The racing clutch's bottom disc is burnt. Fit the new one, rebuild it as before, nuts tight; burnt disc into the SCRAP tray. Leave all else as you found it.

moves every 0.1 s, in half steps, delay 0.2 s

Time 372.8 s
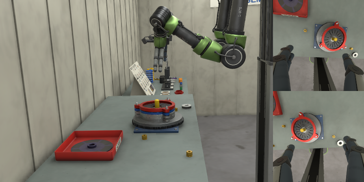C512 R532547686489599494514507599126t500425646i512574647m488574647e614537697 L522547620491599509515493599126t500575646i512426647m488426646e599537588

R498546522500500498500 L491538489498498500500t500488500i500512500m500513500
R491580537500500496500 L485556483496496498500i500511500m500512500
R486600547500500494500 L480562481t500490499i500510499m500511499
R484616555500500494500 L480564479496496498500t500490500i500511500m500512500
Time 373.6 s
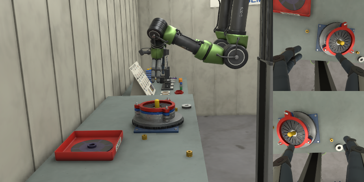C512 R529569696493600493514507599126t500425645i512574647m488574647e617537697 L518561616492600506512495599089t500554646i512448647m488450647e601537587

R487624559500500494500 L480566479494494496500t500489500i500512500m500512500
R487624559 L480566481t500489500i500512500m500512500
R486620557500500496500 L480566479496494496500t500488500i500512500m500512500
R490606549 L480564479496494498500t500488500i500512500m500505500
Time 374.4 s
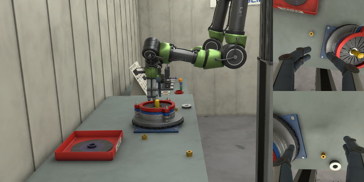C512 R524606714499600492514508599126t500425645i512574647m488574647e606535703 L511582610496600500507501600040t500529646i512472647m488472647e599537587

L480564479496494498500
L480566479496494498500t500502500
L480566479496496496500t500501500
L480566481496496496500
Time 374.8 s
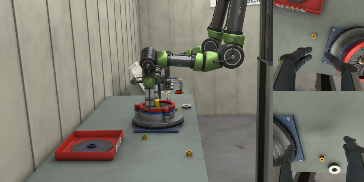C512 R524609715499600492514508599126t500425645i512574647m488574647e605535704 L508592607497600497504503600033t500525646i512475647m488476646e596536587

L480564481496496498500
L482564479496496498500
L482564479496496498500
L482562479
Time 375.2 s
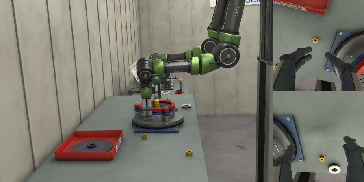C512 R524609715499600492514508599126t500425645i512574647m488574647e605535704 L505603604499600494501506600034t500526646i512475647m488475647e591536587

L482558481
L489542487
hold
hold
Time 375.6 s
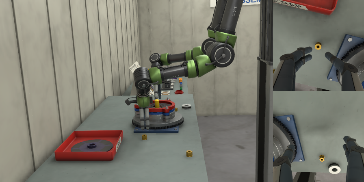C512 R524609715499600492514508599126t500425645i512574647m488574647e605535704 L502613600501600493500507600034t500526646i512475647m488475647e586534586

hold
hold
L500516498500498502500
L496532498500496502500
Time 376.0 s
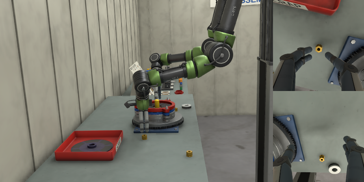C512 R524609715499600492514508599126t500425645i512574647m488574647e605535703 L501615600500600493500507600034t500526646i512475647m488475647e584534586

L496540498500494502500
L496536498500492500500
L498528498
L502524498
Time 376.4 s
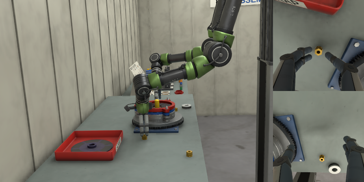C512 R524609715499600492514508599126t500425645i512574647m488574647e605535704 L500620600500600493498507600034t500526646i512475647m488475647e583534586

L504516500
hold
hold
hold
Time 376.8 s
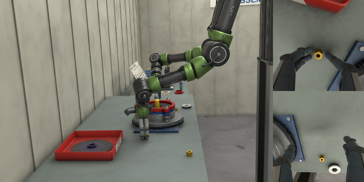C512 R524609715499600492514508599126t500425645i512574647m488574647e605535703 L500624599500600493495507600034t500526646i512475647m488475647e581533586

Rt500504500i500496500m500495500 Lt500496500i500505500m500504500
Rt500512500i500488500m500488500 Lt500488500i500512500m500511500
Rt500512500 Lt500491497i500507498m500507498
Rt500511499i500490499m500490499 Lt500498500i500503500m500502500
Rt500511499i500490499m500490499 Lt500498499i500502499m500502499
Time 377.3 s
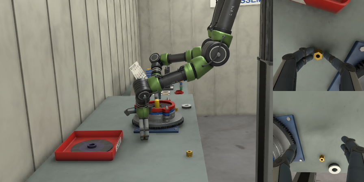C512 R524609715499600492514508599116t500433646i512566647m488566647e605535703 L500624600500600493495507600021t500519646i512481647m488481647e581533586

Rt500511500i500489500m500489500 Lt500487496i500510497m500510497
Rt500513500i500488500m500488500 Lt500479491i500516494m500516494
Rt500513500i500488500m500487500 Lt500485494i500511496m500513496
Rt500512500i500488500m500488500 Lt500485493i500511496m500516494
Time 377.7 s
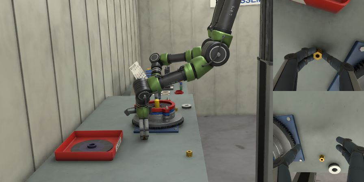C512 R524609715499600492514508599090t500447645i512553647m488553647e605535703 L500624600500600493495507600013t500515644i512486645m488483646e581533586

Rt500512500i500488500m500488500 Lt500483492i500513495m500518493
Rt500512500i500488500m500488500 Lt500482492i500514495
Rt500512500i500488500m500488500 Lt500483492i500513495
Rt500510500i500488500m500488500 Li500512495m500517493
